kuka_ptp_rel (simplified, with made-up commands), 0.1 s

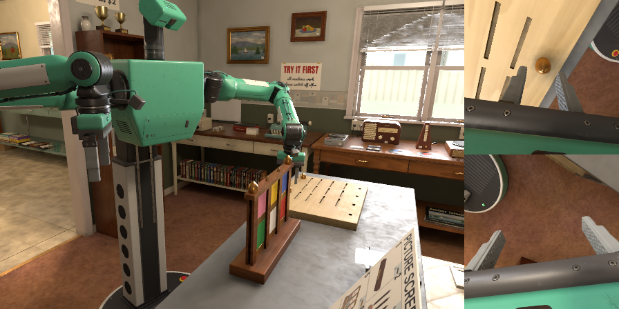R joints 103 81 -93 123 -83 97 -12, 436 -410 321, 0 0 -100, 82 -58 0, 110. L joints 68 79 -95 122 72 -70 -14, 411 400 83, 0 -1 -100, -87 -50 0, 42. Torso joints 723. Base. Camera 1106 -704 527, -66 71 -25, 73 68 1

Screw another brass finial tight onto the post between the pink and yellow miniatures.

L: PTP_REL {A1 -0.03, A2 0.05, A3 0.01, A4 -0.05, A5 0.14, A6 0.04, A7 0.02}
